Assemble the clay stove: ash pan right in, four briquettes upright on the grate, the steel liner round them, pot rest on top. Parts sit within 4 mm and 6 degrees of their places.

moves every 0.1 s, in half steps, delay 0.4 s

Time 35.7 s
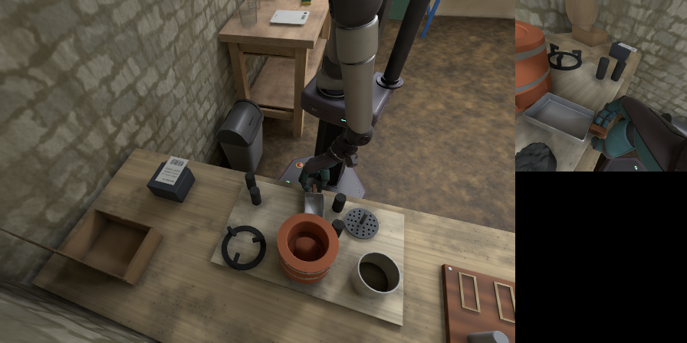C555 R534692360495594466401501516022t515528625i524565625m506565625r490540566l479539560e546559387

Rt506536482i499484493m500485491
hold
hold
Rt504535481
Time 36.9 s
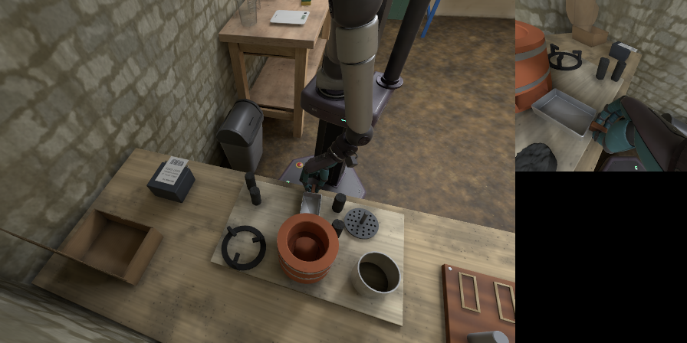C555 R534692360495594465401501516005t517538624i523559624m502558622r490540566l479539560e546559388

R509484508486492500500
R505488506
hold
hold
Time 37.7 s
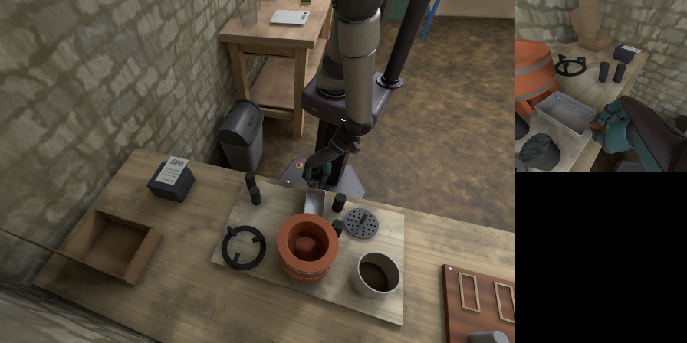C555 R536688361498589454400502509005t517538624i523560624m502557621r490540566l479539560e548557390

R488498492503494499500
R488498492503494499500
R490498490
R491498492500496500500
R491498492500498500500
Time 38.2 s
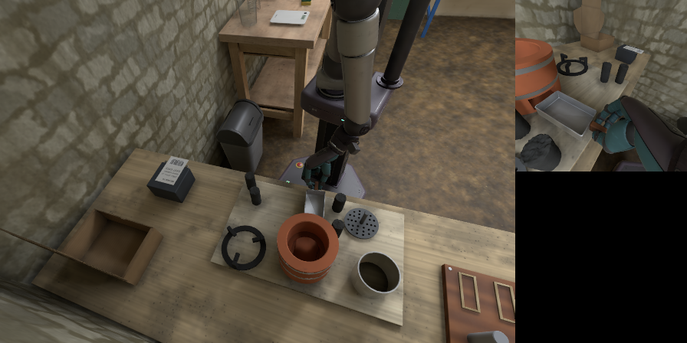C555 R535688360499589455400502506005t517538624i523560624m502557621r490540566l479539560e547557390

R491498492
R491498492
R491498492
R491498492
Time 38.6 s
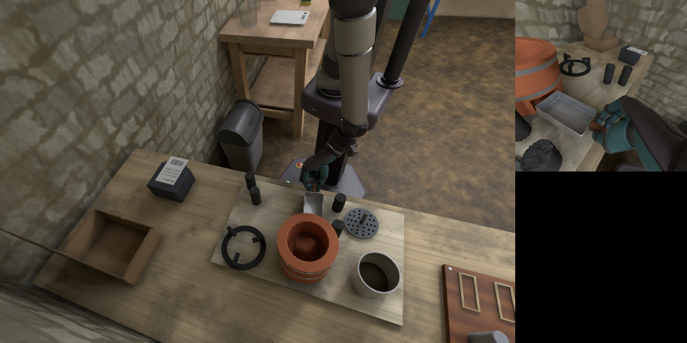C555 R534688358500590456400502504005t517538624i523560624m502557621r490540566l479539560e546557391

R490498490
R490498490
R491496492
R493496496
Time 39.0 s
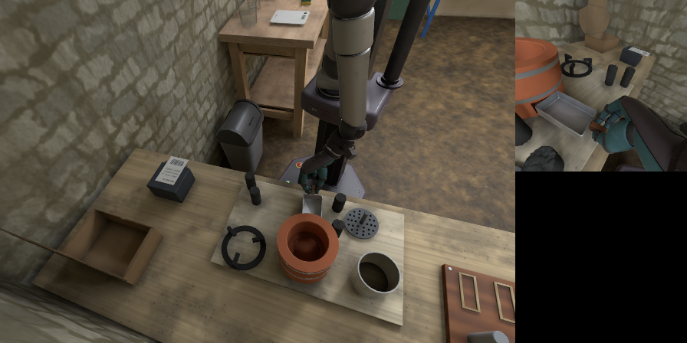C555 R532688356501590456400502504005t517538624i523560624m502557621r490540566l479539560e545557391

hold
hold
hold
R506498492497510501500
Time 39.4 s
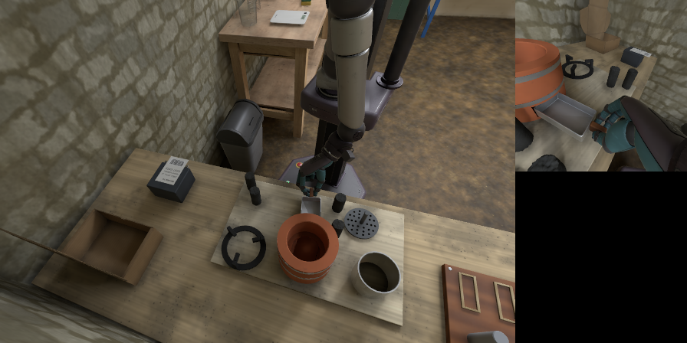C555 R531688354501590456400502504005t517538624i523559624m502557621r490540566l479539560e544557392

R512498479497518501500
R520500467498524499500
R519500462500526500500
R508500452500522500500
R498500443500516500500
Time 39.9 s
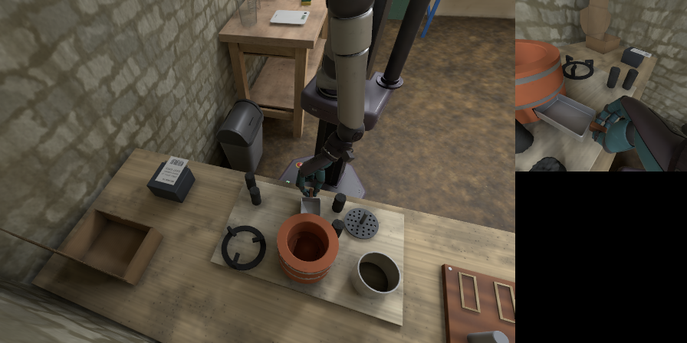C555 R531688353499590456400502506005t517538624i523559624m502557621r490540566l479539560e545557391

R485498437
R479498435
R478500437
R478500439
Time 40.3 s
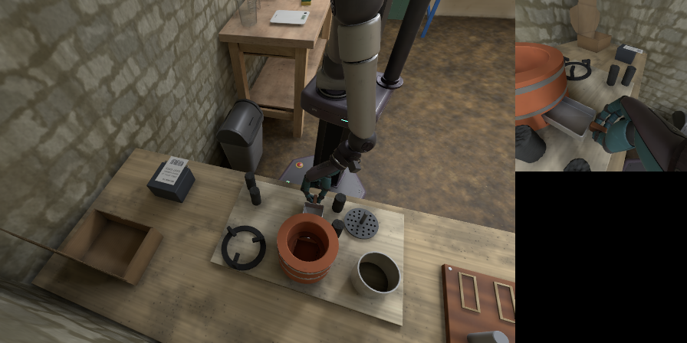C555 R533688346493590456402502520005t517538624i523559624m502557621r490540566l479539560e547560387

R482502452
R488500465
R492500483
R497498493497500501500
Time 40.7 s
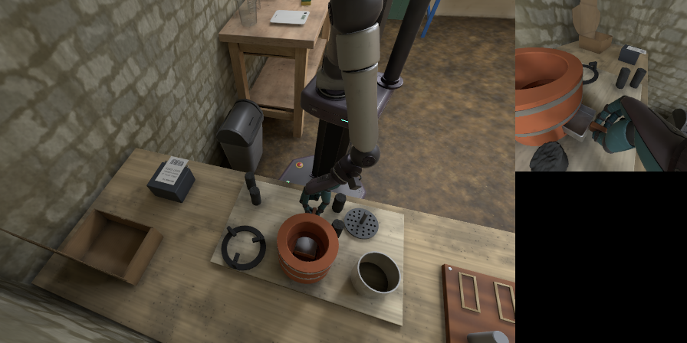C555 R530688334492590457403502522005t517538624i523559624m502557621r490540566l479539560e545563384

hold
hold
hold
R498498503500500500500t502519493i499491497m501493497
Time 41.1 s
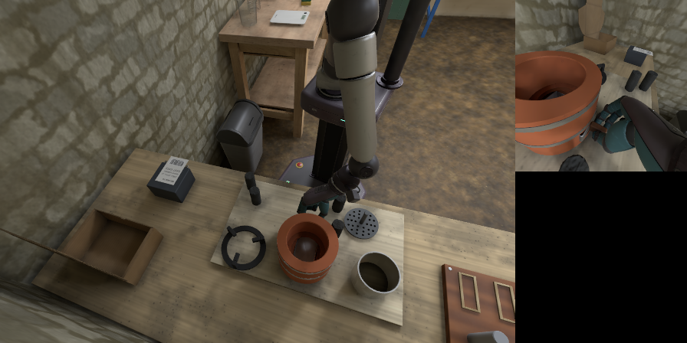C555 R528689328492590457403502522005t517538624i523559624m502557621r490540566l479539560e544564382

R498500503t499500500i500499500m500499500
Rt500498500i500502500m500502500
Rt500497499i500504500m499504500
R501498503t500487499i500511500m500512501
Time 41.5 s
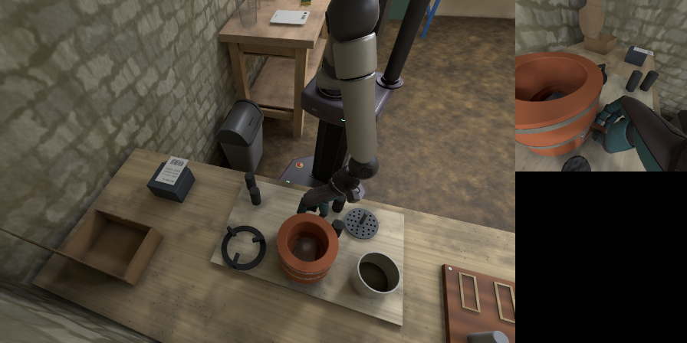C555 R528689328492590456402502522006t517538624i523560624m502557621r490540566l479539560e544564382

R501496503t499486500i501511501m502514503
R501486503503500499500t499491500i501505501m503509503
R501472503504498501500t499498500m503501502
R504448501509498501500m502498501
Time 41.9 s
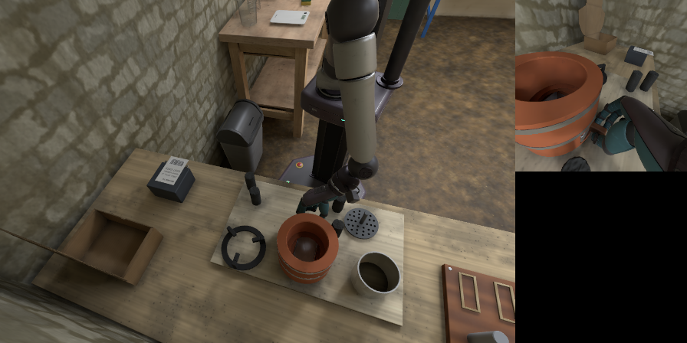C555 R528689328492590456403502522017t517532624i523565625m502563622r490540566l479539560e544565382

R512430501513498502500
R536416500519498501500m501500500
R562416501523498501500
R591430501523496501500
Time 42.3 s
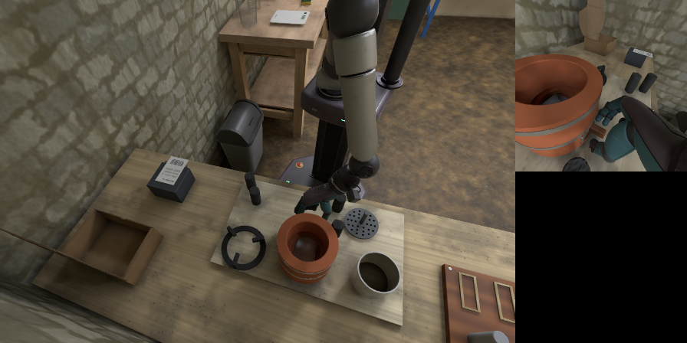C555 R528685328492591459402502522032t516523624i524570626m505570625r490540566l479539560e544562385

R606448504525496502500
R615468505525496502500
R618480505525498502500
R610498505523498501500
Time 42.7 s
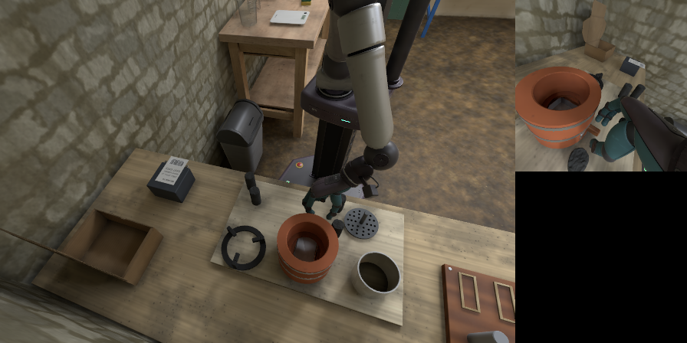C555 R537671328492595470402498520032t516523624i524570626m506570625r490540566l479539560e547556392

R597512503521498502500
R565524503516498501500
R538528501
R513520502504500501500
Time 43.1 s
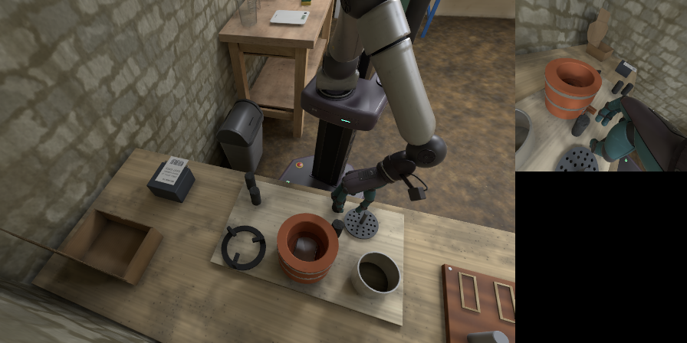C555 R557667329491598484402494518032t516523624i524570626m506570625r490540566l479539560e553558388

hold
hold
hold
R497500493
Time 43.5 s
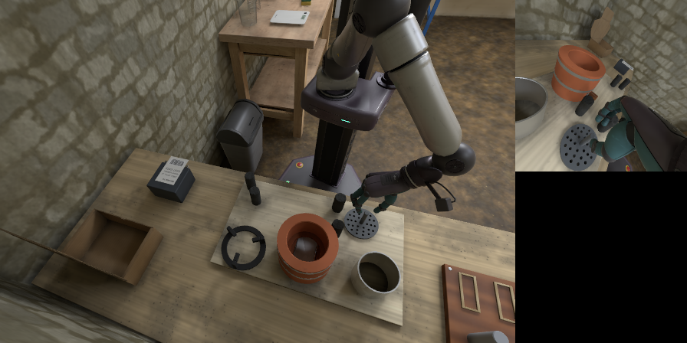C555 R566671329490599492402492517032t516523624i524570626m506570625r490540566l479539560e557563381

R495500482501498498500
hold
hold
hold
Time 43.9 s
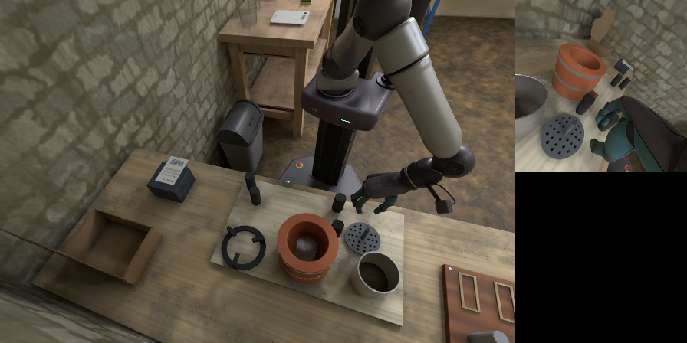C555 R566672329490599492402491517032t516523624i524570626m506570625r490540566l479539560e557564381

R499498502
hold
hold
hold
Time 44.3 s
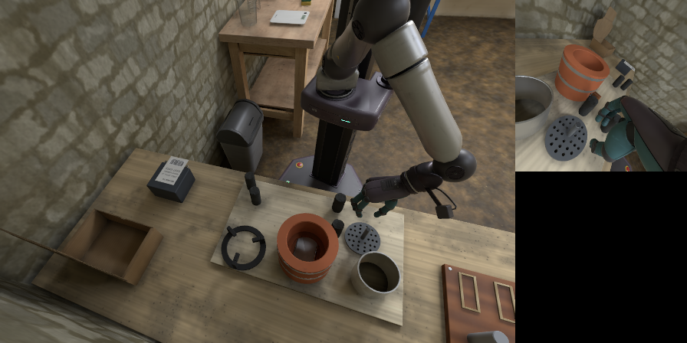C555 R566672327491599493402492516032t516523624i524570626m506570625r490540566l479539560e557565380

R497498483
R494498462
R492498451
R493500454
R495498472499500502500
R496498488
hold
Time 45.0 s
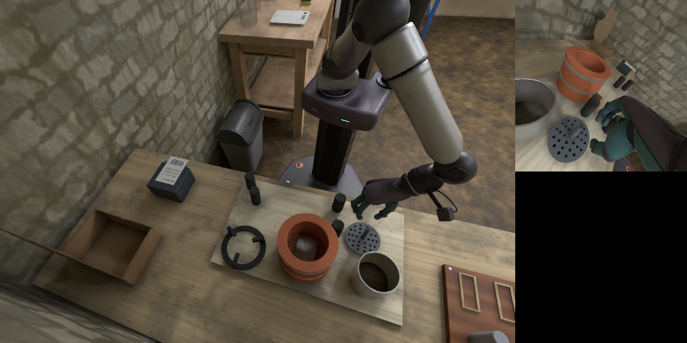C555 R565672322491599493402492516032t516523624i524570626m506570625r490540566l479539560e557567378

hold
hold
R501518503t499504500i500494500m500495500
R501538503
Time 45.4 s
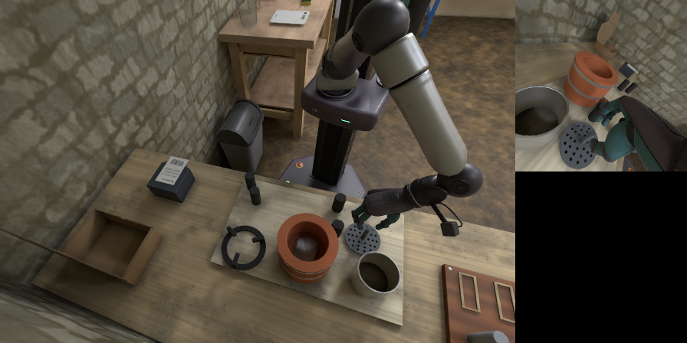C555 R564672317490599493402491516032t516523624i524570626m506570625r490540566l479539560e557569376

R501550503t500504500i500494500m500495500
R501546503t500504500i500494500m500495500
R501530503i500494500m500495500
Rt500504500i500494500m500495500
Rt500504500i500494500m500495500
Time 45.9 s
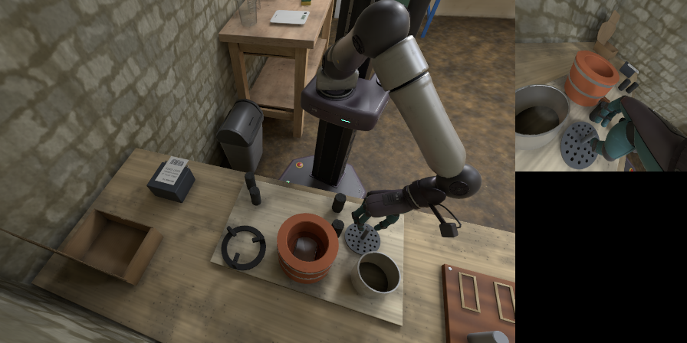C555 R564676317490599492402491516024t515527624i524565626m506566625r490540566l479539560e557572374

Rt500504500i500494500m500495500
Rt500504500i500494499m500495500
Rt500504500i500498499m500495500
Rt500499500m500495500
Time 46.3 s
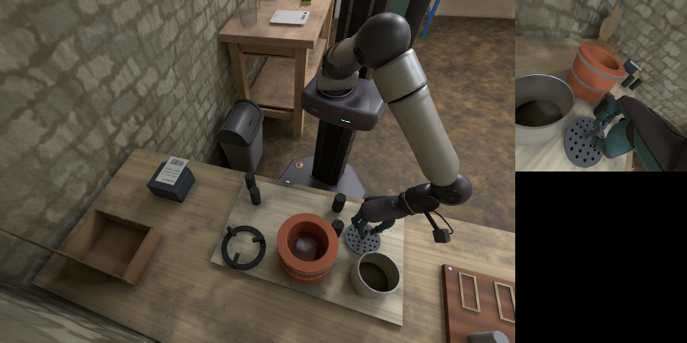C555 R565681317490599492402491516013t515531624i524558626m506560625r490540566l479539560e558574372

Rt500504499i499496499m500499499
Rt501510497i498493498m500498498r500500498l500501498
Rt501513496i498492497m500497497r500500497l501500497
Rr500500497l501501497
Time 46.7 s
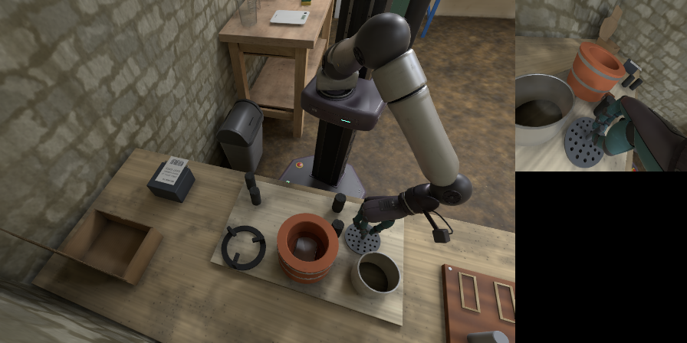C555 R565681317490599492402491516005t515534625i525554626m506554626r490540566l479539560e558574372

Rm500496498r500500497l501501497
Ri498493498r500500497
Rr500500497l500500498
Rt502511497r500500497l500500498
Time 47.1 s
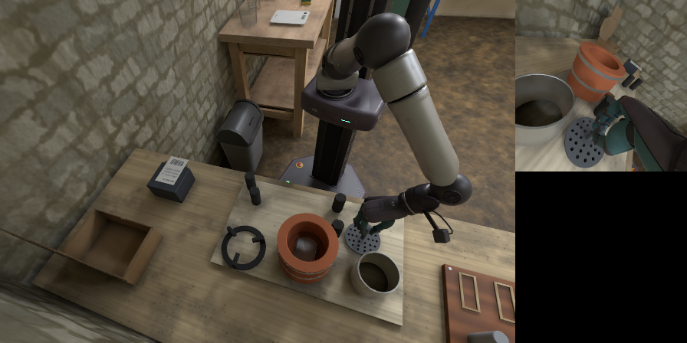C555 R565681317490599492402491516003t515535624i524553626m506553624r490540564l479539557e558574372

hold
Rr500501497l500501498
R501490503
R501474503
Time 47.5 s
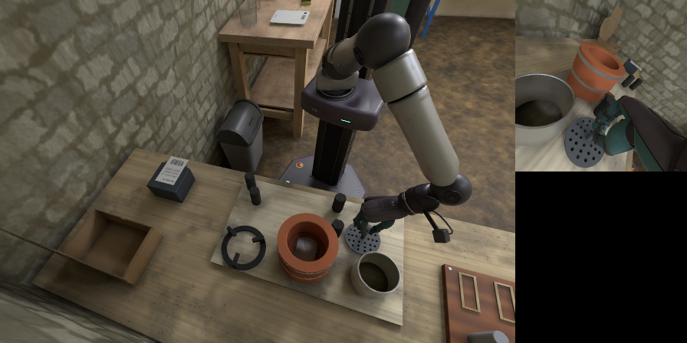C555 R565681317490599492402491516003t515535624i525553626m507553624r490540560l479540554e558574372

R499450502r499501499l500501499
R499424502t502513496i497491497m499495498
R499400502t502515495i497490496r500501499
R499388504t503516494m499494497r500502499
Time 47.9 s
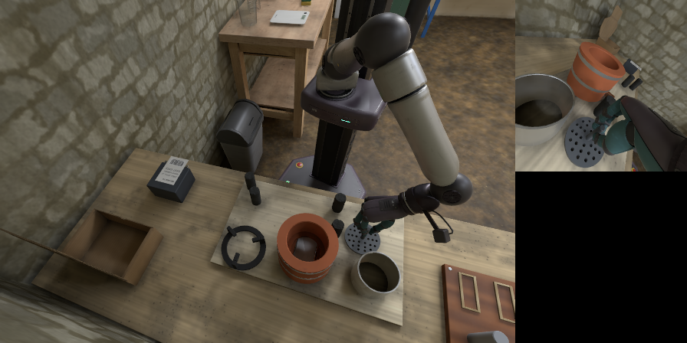C555 R565680317490599493402491516003t515535624i525553626m507553624r490541557l478541552e558573373

R498382503
R498382503
R481392497i497489496m500495498
R453410490
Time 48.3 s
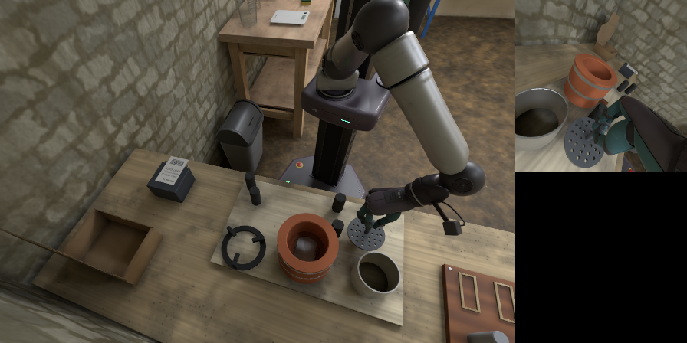C555 R564665317490599492402491516002t514536624i524552626m506553625r490542556l478542551e556566379

R424438484
R404464478e473488518
R393482476
R391490475
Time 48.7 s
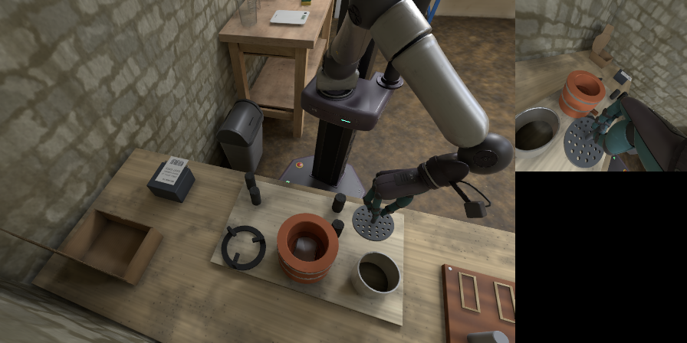C555 R562647316490599492402491516001t515536624i525552626m506552625r490543556l478542551e554559387

R390492476
R390492476
R395494477
R408500479
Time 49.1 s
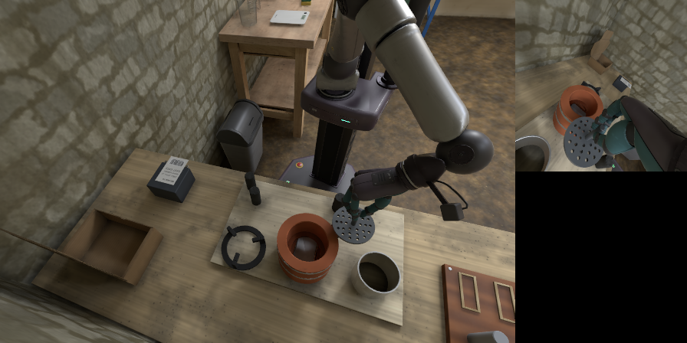C555 R544643312490599493402491516001t515536624i525552626m506552625r490543556l478542551e549557390

R431508484
R457514492
R478514497
R492508502t504515495i496489495
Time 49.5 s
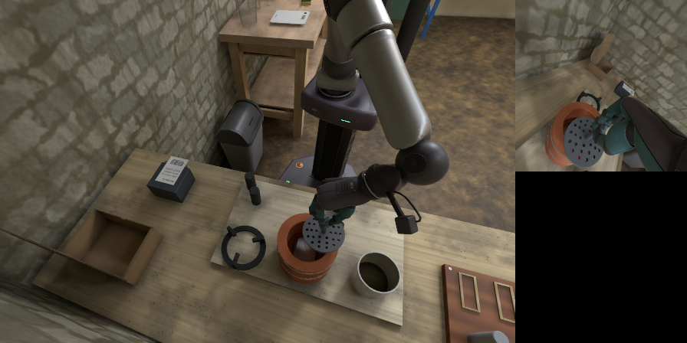C555 R526643307490599493402492516001t515536624i525552626m506552625r490543556l478542551e542559389

hold
hold
hold
R501496503t502515495i496491497m499495497
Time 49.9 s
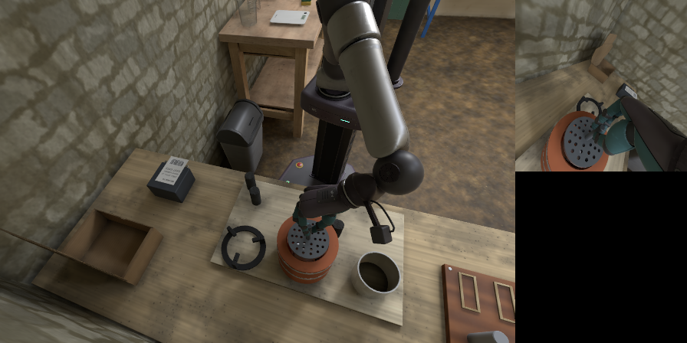C555 R520646306490599493402491516001t515536624i525552626m506552625r490543556l478542551e540560388

hold
R501502503
R501512506
R501520506
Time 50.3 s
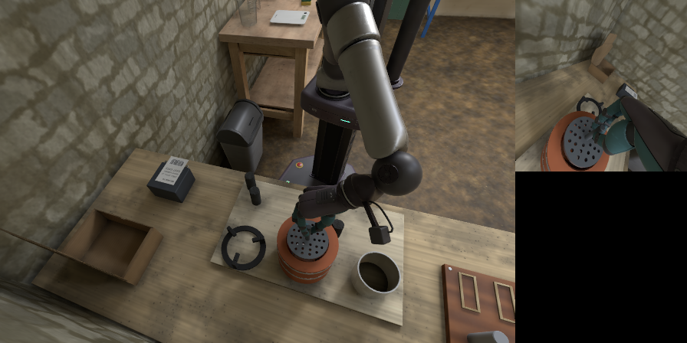C555 R520646306490599492402491516001t515536624i525553626m506552625r490543556l478542551e540560388

R499522504
R499516504
hold
hold
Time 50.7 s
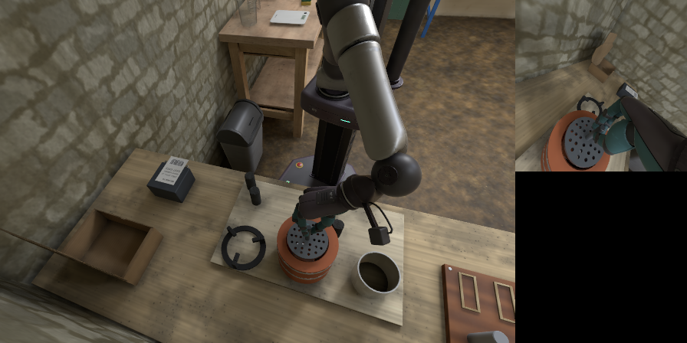C555 R520648306490599492402491516001t514536624i524553626m505552624r490543556l478542551e540561387

hold
hold
R499510502500502500500t502515495i497489496
R500526500500504500500
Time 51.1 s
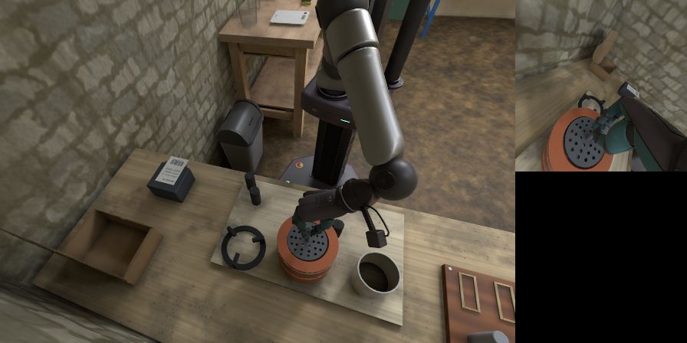C555 R520651306490599492402491516001t514536624i524553626m505552624r490543556l478542551e540562387

R500544500502506501500
R502552501502506501500
R502552501502506501500
R502548501
R499536502500504500500
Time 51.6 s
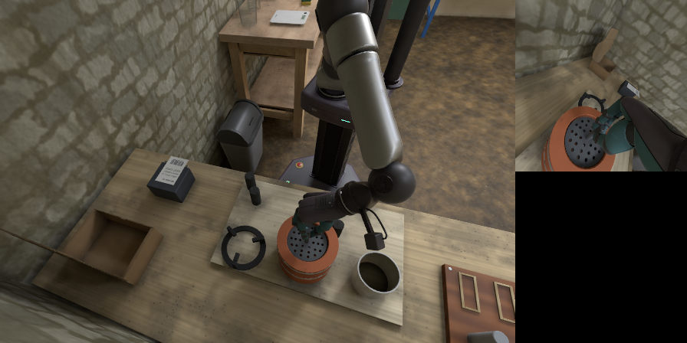C555 R520655306490599493402491518001t514536624i524553626m505552624r490543556l478542551e540564384

R499524502
R499510502500502500500
hold
hold
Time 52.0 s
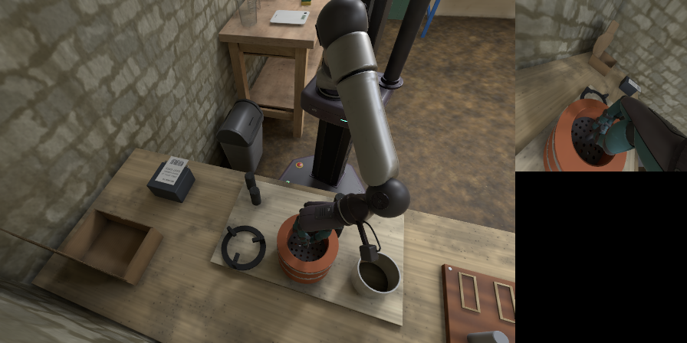C555 R520664306489599494403490520001t514536624i524553626m505552624r490543556l478542551e539569380

R501502503t501511496i498492497m500497499
Rt500504499i499497499m500499500
Rt500499500i500501500m500501500
R501500503t500497500i500503500m500503500
R501492503t500495500i500506501m500505500
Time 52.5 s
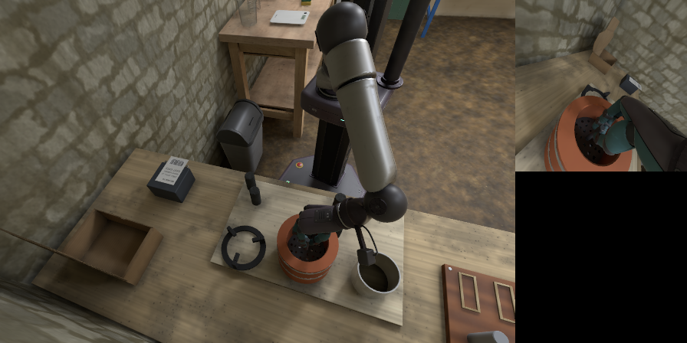C555 R520666305489599495403490521002t514536624i524553627m505552625r490543556l478542551e539570379

R499480504t501485500i500519500m500517501r500498503l501498503
R494464513t501490500i499519499m501517500r500499503l500499503
R487454523t501495500i499509498m501510500r500498506l500498505
R477452538i500500498m501502500r500499504l500499503
R470458547i500496499
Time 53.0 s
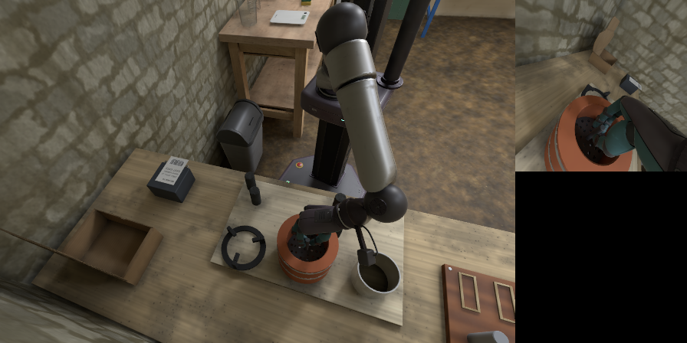C555 R520665305489599495403490521017t514529624i524562627m505560625r490543557l478541552e539569379

R471468546r500500502l501500502
R477480538r500500502
R487488523r500500502
Rr500500502l500500502
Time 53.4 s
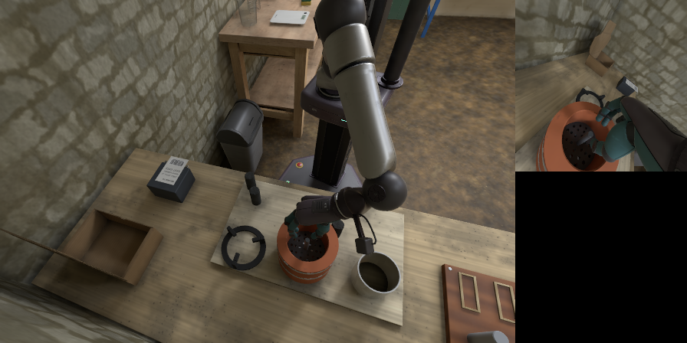C555 R517658310489599494403490521031t515524624i523570625m506569625r490541562l478540556e538563385

hold
hold
Rr500499501
Rt500497501i500506502m500496498
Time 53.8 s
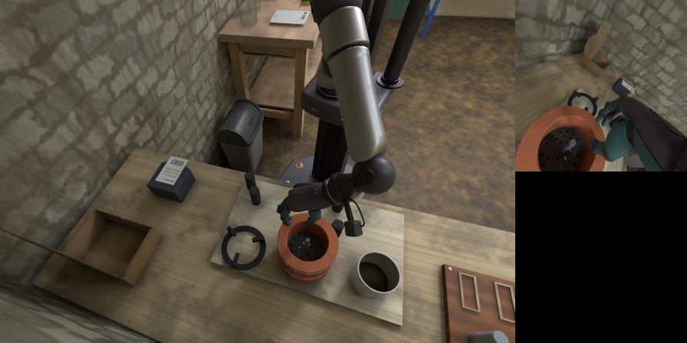C555 R514655315489599495403490521030t515524624i523569625m506569625r490541565l479540558e537560390

Rt500486502i498518503m499484487
Rt500473501i495528501m499475467
Rt500469498i493528497m500482462
Rt500478496i494518495m501492470
Rm501499482
Rm500499491
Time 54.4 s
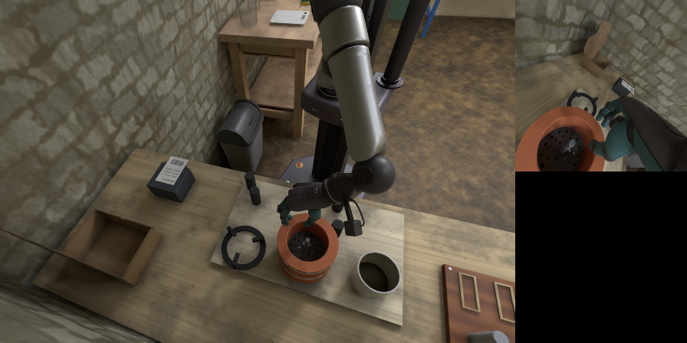C555 R514655315489599495403490521039t515515626i522582628m506557616r490540566l478539560e537560390

hold
Rm500500498
hold
R495500511t500517502i499490501
